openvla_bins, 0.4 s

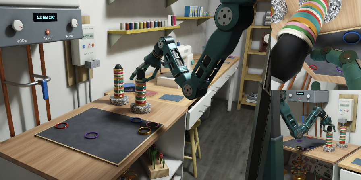R 43 -53 1303, -42 86 29, 11 36 -93, 94, tips 0 -82 152, 0 0 144, -73 42 153. Base. Camera 523, 0 -96 -30

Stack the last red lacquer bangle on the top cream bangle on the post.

102 119 112 129 107 125 164 128 128 128 128 128 128 128 128 128 128 128 128
